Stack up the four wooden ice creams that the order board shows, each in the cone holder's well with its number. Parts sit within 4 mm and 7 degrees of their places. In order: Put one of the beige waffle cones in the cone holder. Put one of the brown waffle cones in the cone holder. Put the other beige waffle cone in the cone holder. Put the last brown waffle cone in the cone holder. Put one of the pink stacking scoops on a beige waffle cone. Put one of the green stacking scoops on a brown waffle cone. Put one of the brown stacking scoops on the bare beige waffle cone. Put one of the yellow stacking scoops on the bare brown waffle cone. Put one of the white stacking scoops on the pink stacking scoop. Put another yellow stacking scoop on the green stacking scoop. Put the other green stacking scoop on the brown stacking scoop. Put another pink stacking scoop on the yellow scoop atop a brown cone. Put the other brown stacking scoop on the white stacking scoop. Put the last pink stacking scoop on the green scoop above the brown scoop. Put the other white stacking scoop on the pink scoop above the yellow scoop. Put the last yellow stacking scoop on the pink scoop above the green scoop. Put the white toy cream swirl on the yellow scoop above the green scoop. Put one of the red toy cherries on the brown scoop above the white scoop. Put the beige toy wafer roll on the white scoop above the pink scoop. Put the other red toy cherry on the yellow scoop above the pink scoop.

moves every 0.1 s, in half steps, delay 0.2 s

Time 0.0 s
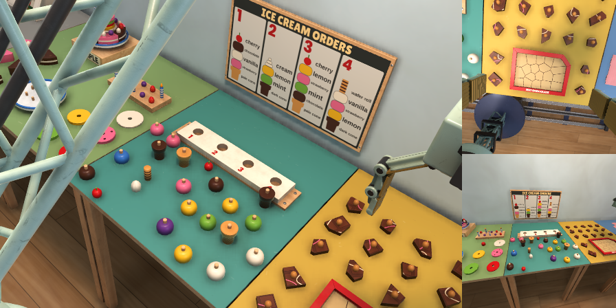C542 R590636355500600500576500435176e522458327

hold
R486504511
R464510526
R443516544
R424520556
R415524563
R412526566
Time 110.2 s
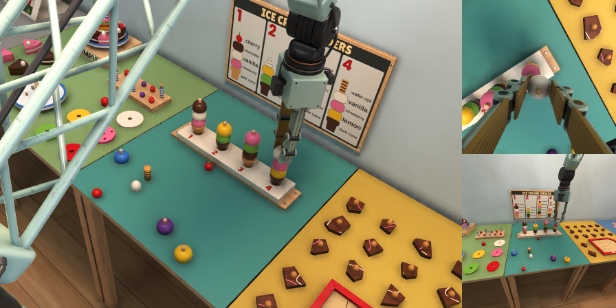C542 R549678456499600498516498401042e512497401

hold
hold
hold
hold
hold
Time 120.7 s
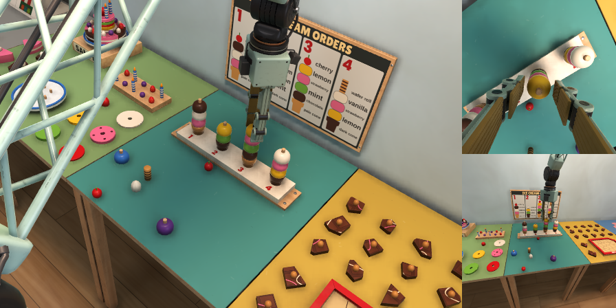C542 R531679476500600500516500401056e499501412

R500462500
R483444495
R457448488
R428470478500498500500
R409498470500496500500
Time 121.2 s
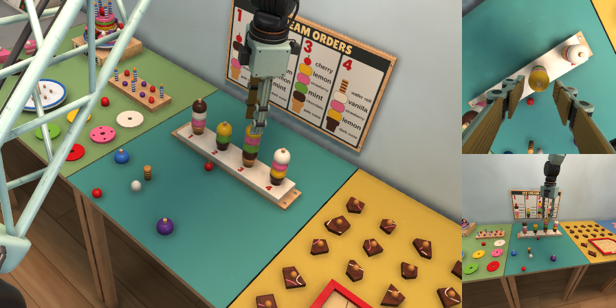C542 R529671475500600500516500401056e497496409

R401516466498494501486
R400526468498494501500
R400528468497494503500
R400532468497494503500
R403536468497494503500
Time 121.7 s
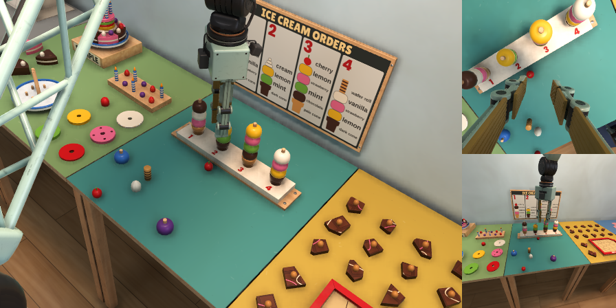C542 R504673467501600501520501402042e483488408

R403538468498494501500
R404540470500494503500
R407544470500494503500
R408550469498494504500
R409554470498494504500
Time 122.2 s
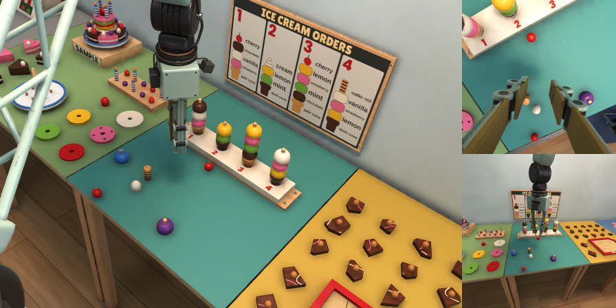C542 R479682459501600501525500403042e468489413

R417558474500494503500
R427564476500494503500
R445562483500494503500
R468554489500494503500
R486536496
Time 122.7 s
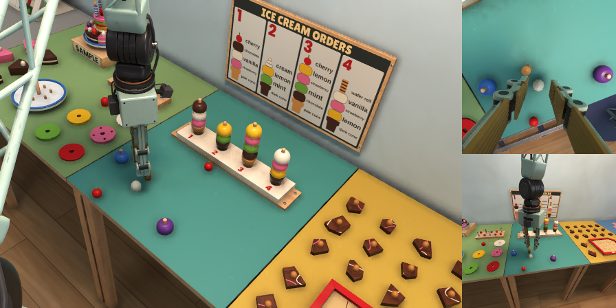C542 R457698452501600500531500405042e454497423

hold
R500502500
hold
R500502500500498500500
hold
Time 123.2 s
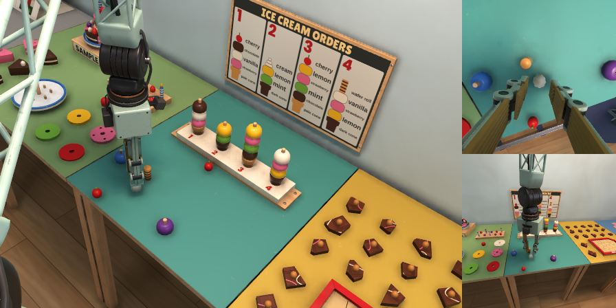C542 R454704451500600500533500406042e452504428

R500498500500500500500
R502510499
R500530497
R500544497
R500540500
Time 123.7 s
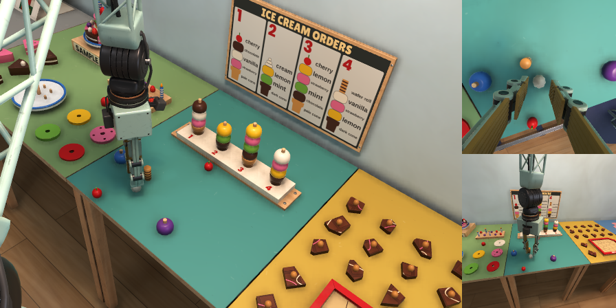C542 R454706451500600500533500406042e452505428

R500526500
R500516500
R500508500
hold
hold
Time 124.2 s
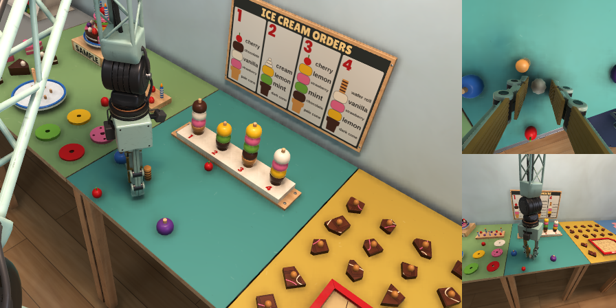C542 R454714451500600500533500406042e452512433

R500500500500500500474
hold
hold
hold
hold
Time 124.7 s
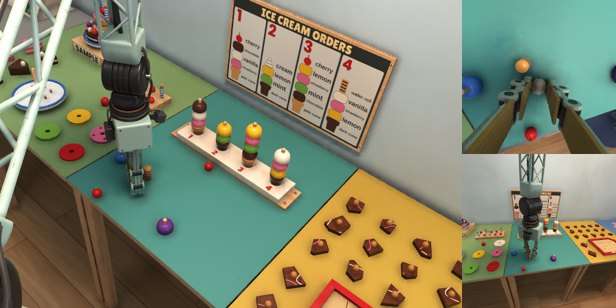C542 R454714451500600500533500406027e452513433

hold
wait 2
R500474500
R501446502
R505418503
R516412510
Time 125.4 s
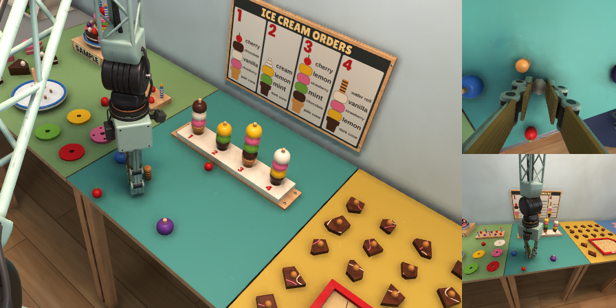C542 R454713451500600500533500406026e452511432

R541422529
R566442547
R580462559
R584466560
R587468561
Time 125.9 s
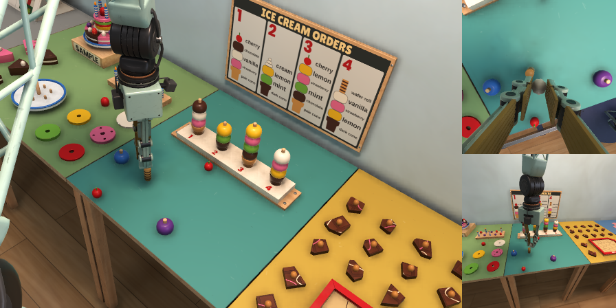C542 R462692457500600500533500406026e457495421

R587472561
R586474562
R584476560
R586478559
R587482561
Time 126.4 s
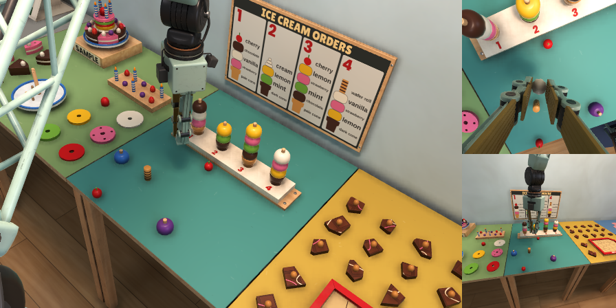C542 R484684472498600499533499406026e471496418

R584486560
R576492557
R559502542
R541508529
R520508515
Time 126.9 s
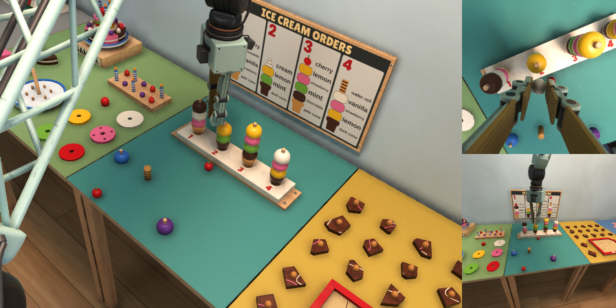C542 R507679488498600498533499406026e483503420

R505504503
hold
hold
R500508500
R499514498
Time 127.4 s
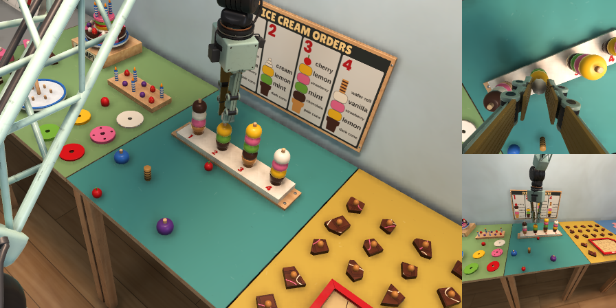C542 R512680492500600500533500406026e486506421

R500516500
R500514500
R500514500
R500514500
R500510500
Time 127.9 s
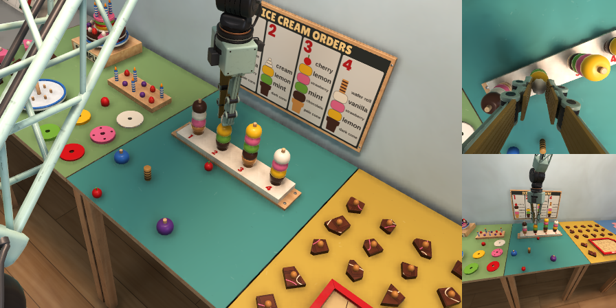C542 R512683492500600500533500406026e486508422

R500506500
hold
hold
R500502500500500500513
hold
hold
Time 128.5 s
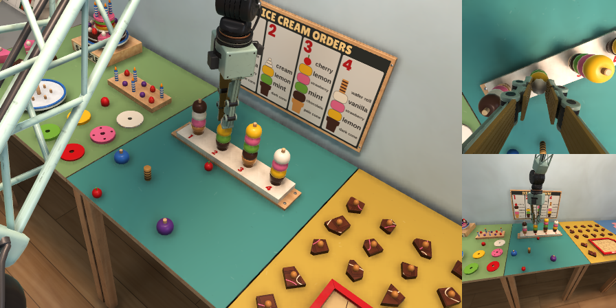C542 R512685492500600500533500406026e487509423

hold
hold
hold
R500486500
R500462500
R487440493
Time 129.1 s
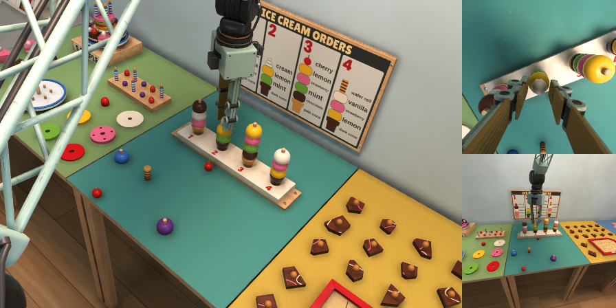C542 R512686492500600500533500406040e487509423

R467434481
R442452467
R424482453
R411510446
R408522446
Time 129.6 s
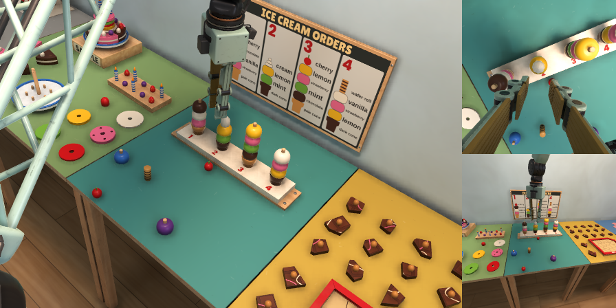C542 R504673487500600501533501406040e481497417

R409524447
R411528446
R411532446
R411534446
R412534448
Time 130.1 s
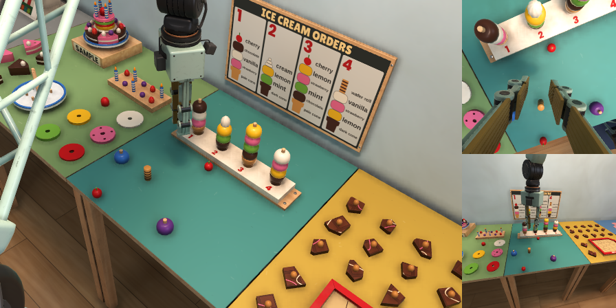C542 R479679473501600501533501406040e467491416

R415534448
R415538448
R413540446
R415542448
R416542450
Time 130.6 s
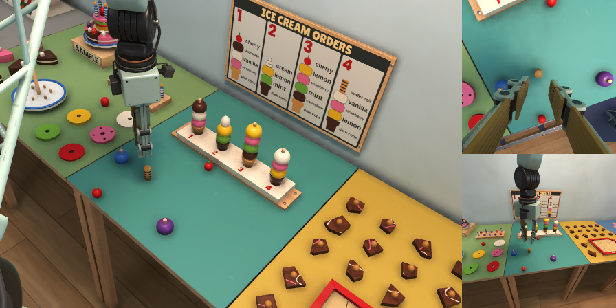C542 R456688459501600501533500406040e453492419

R418542453
R421544453
R435542460
R455536472
R476524486
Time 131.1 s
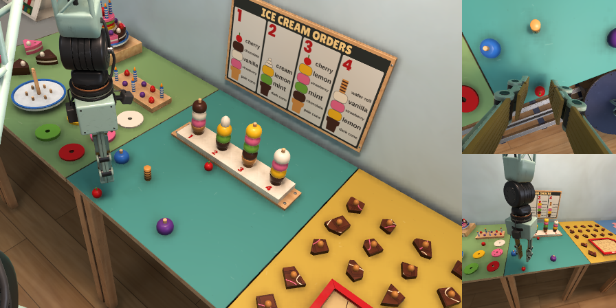C542 R434700446501600500533500406040e436498424

R492510496
hold
R501498502
hold
hold
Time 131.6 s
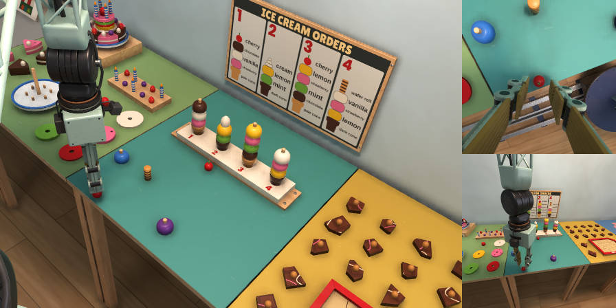C542 R430704443500600500533500406040e431503427

R500520500
R499540498
R499546498
R500534497
R502522499
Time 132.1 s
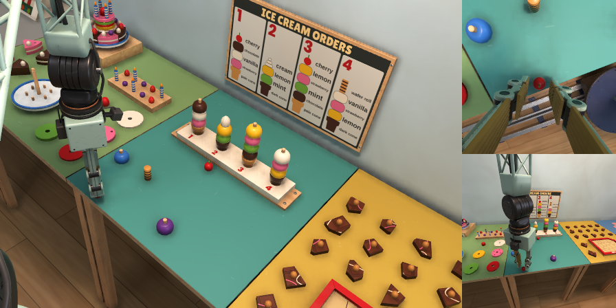C542 R429710443500600499533499406040e430506430

R500514500
R500504500
hold
hold
R500500500500500500474
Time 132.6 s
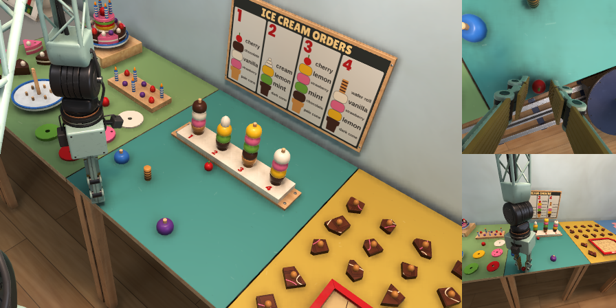C542 R430714443500600500533500406040e430512433

hold
hold
hold
hold
hold
hold
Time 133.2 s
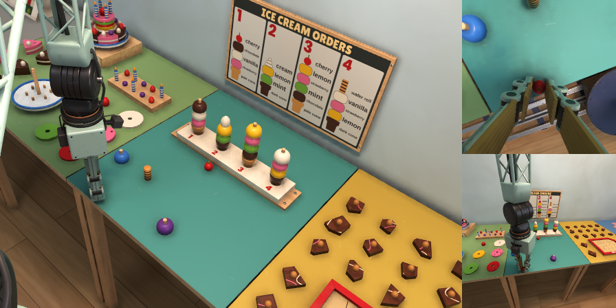C542 R430714443500600500533500406025e430512433

hold
R505478506
R515454516
R536438535
R553440557
R565444568
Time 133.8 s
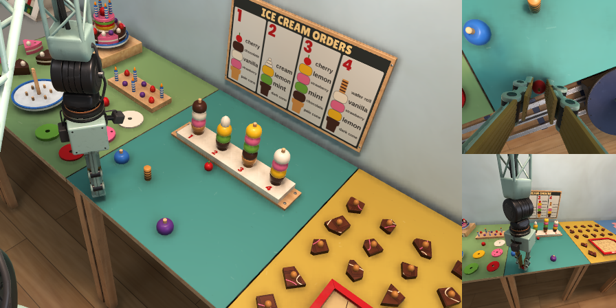C542 R431709444500600500533500406024e432507430

R568446571
R569450570
R570452572
R569452573
R569456573
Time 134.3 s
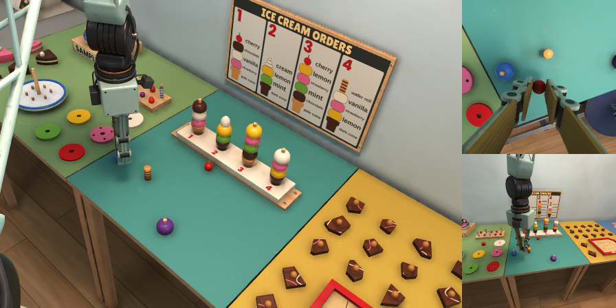C542 R447694461499600499533499406024e446498424

R570458575
R572458573
R572460573
R570462575
R570466575
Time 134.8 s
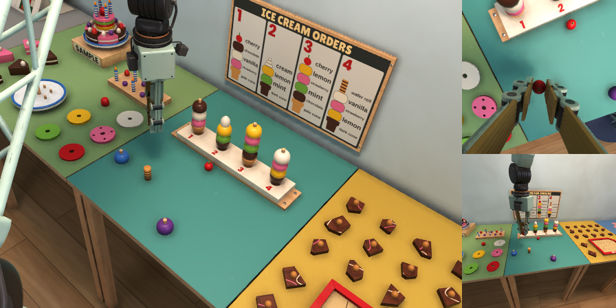C542 R466682480499600498533499406024e458496421

R571468576
R573474575
R566484570
R550502552
R533514535
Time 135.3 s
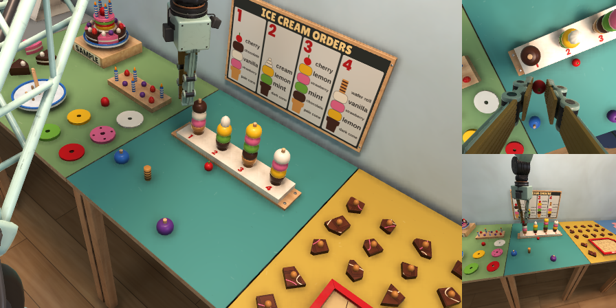C542 R485672500499600498533499406024e468501423

R514514517
R502506506
hold
hold
hold
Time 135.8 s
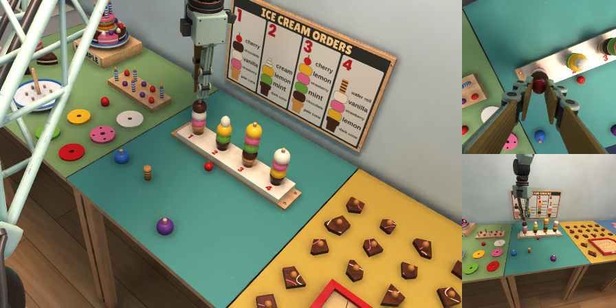C542 R493674508500600499533499406024e472508426

R500500500
R500504500
R499510498
R499514498
R500516500
R500514500
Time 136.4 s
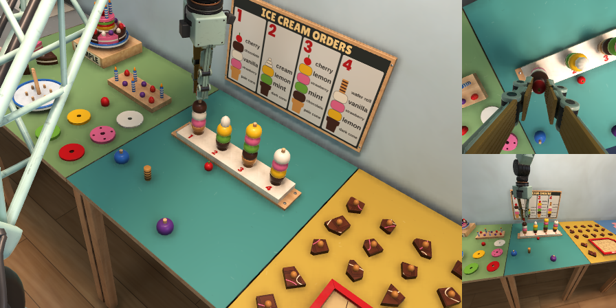C542 R493675508500600500533500406024e472508426

R500514500
R500512500
R500510500
hold
R500502500
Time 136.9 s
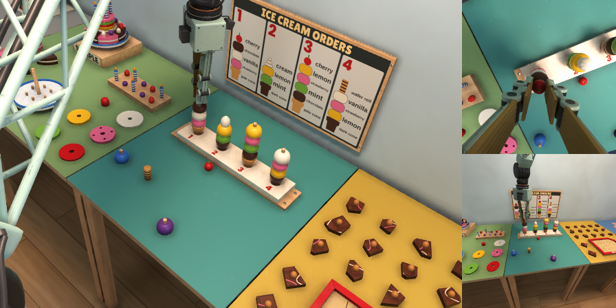C542 R493678508500600500533500406024e473510428

hold
hold
R500502500500500500514
hold
hold
hold
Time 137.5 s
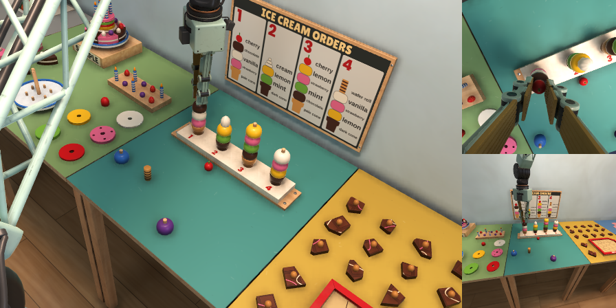C542 R493679508500600500533500406026e473510428

hold
hold
R500484500
R500456500
R495434494
R488426482
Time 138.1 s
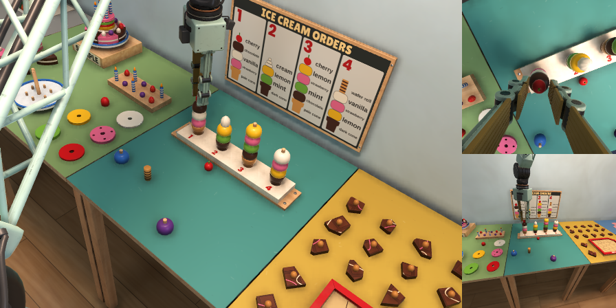C542 R493677508500600500533500406038e473510428

R473454460500500500496
R455502434
R443544420
R442560418
R445560419
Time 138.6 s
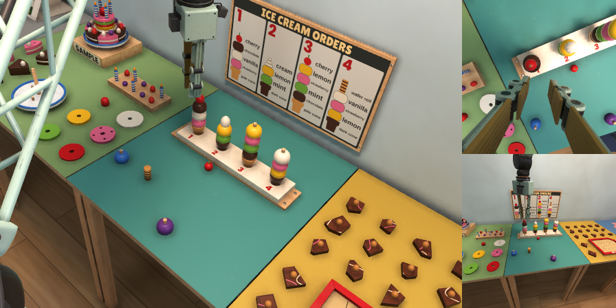C542 R486668498500600501533501406034e468497420

R445562421
R446564423
R449566423
R450568428
R451568429
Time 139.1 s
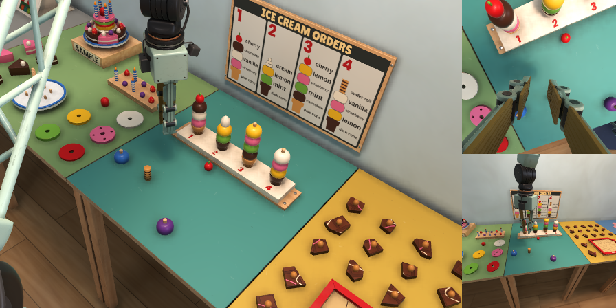C542 R471684477501600501533501406034e461496420

R461562442
R473552460
R485534478
R494516489
hold
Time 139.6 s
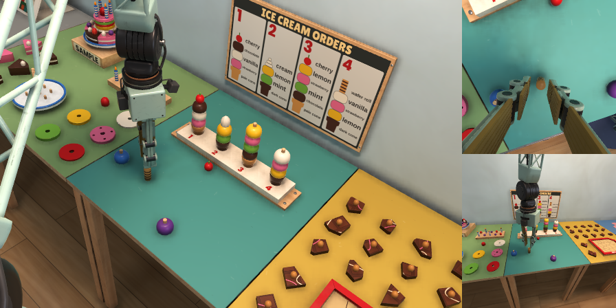C542 R461700462501600501533500406034e456502426

hold
hold
R501524502
R501546502
R503552500
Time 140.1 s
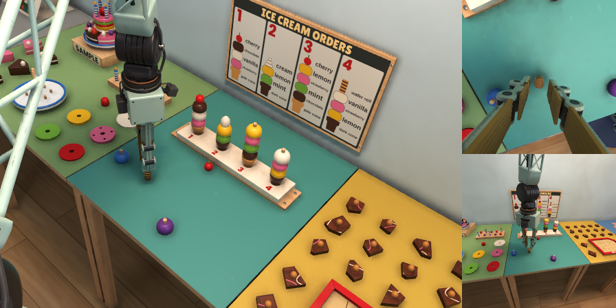C542 R460702462500600500533500406034e456504427

R502538499
R500524500
R500516503
hold
hold
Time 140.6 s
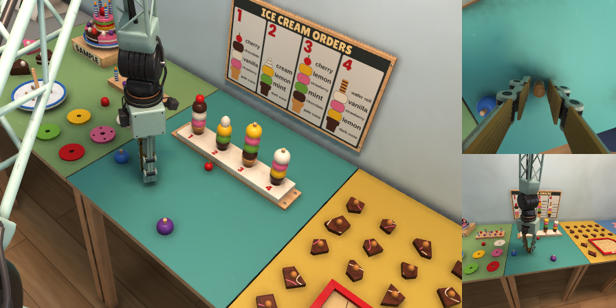C542 R461712462500600500533500406034e457513433

hold
R499500498500500500475
hold
hold
hold
hold
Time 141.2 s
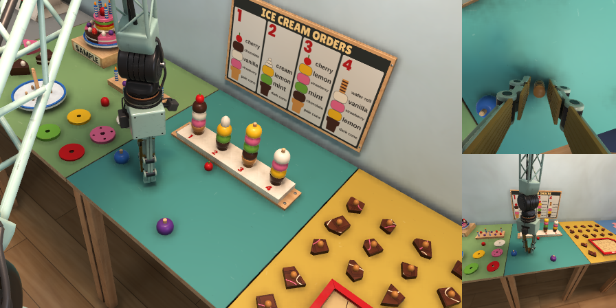C542 R460712462500600500533500406032e457513433

hold
hold
hold
R506474501
R516448500
R543430499
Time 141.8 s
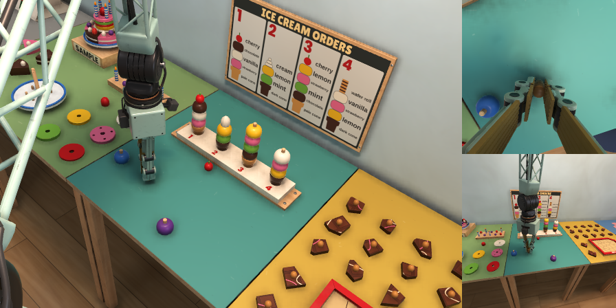C542 R460712462500600500533500406018e457513433

R568430499
R588434498
R594440499
R597448499
R598450498
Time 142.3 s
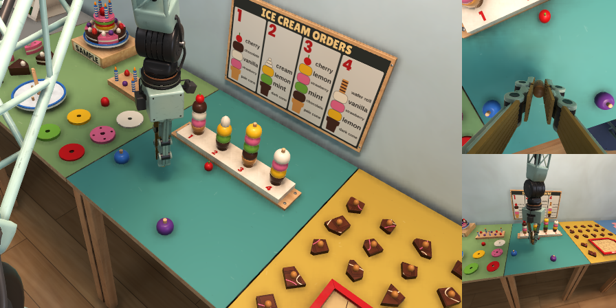C542 R474696461500600501533501406018e466500423

R600452497
R601456498
R602458500
R604462499
R605464500
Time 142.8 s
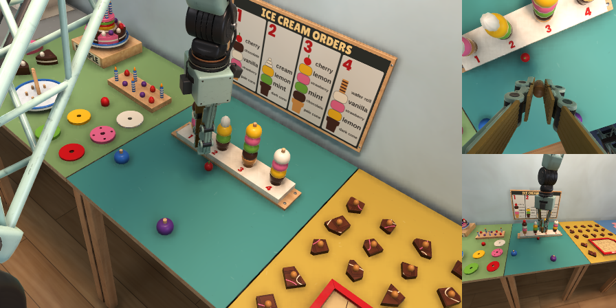C542 R500683461499600500533501406018e483492412

R604464499
R604468499
R607472499
R604480499
R598488498
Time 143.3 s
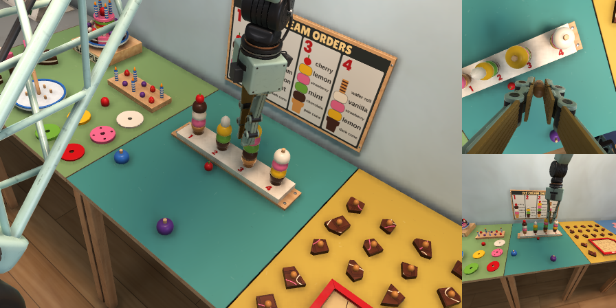C542 R527673460499600500533500406018e498490403

R574506500
R546518499
R521518501
hold
hold
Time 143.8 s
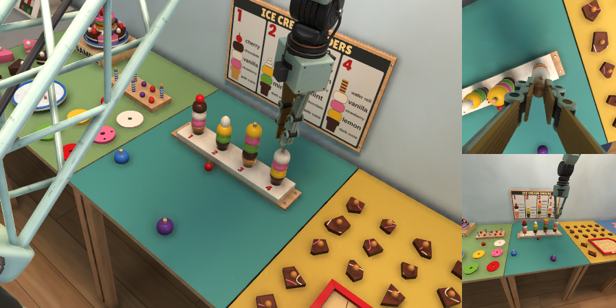C542 R549671459498600500533500406018e510494399

hold
hold
hold
R499506498
R499512498
R499516498
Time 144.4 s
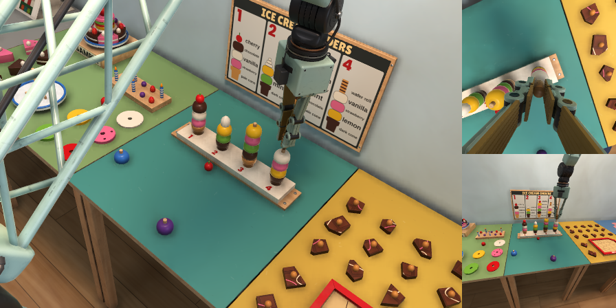C542 R550672460500600500533500406018e510494400

R500516500
R500514500
R500514500
R500510500
R500506500
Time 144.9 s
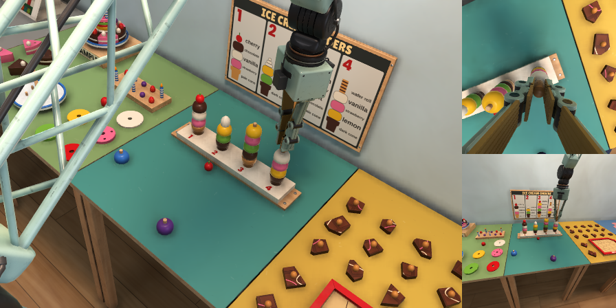C542 R550676459500600500533500406018e511496401

hold
R500502500
hold
hold
R500502500500500500514
hold
